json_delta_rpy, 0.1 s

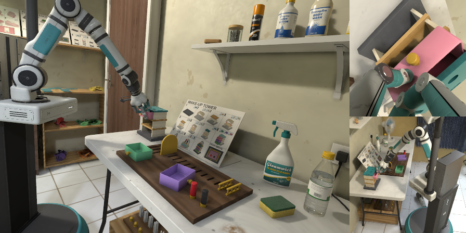R 525 319 906, 28 50 -82, 73 44 51, 2, tips 0 -1 142, -20 7 93, 7 11 149, -7 11 149, -47 -15 147. Base. Camera 730 -898 1153, -1 98 -20, 99 3 10

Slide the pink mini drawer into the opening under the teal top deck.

{"arm": {"grip": 0.08, "thumb": {"thumb_x": 0.0, "thumb_y": -7.0, "thumb_z": 0.0}, "middle": {"middle_x": 1.0, "middle_y": 2.0, "middle_z": 0.0}, "ring": {"ring_x": -1.0, "ring_y": 2.0, "ring_z": 0.0}}}
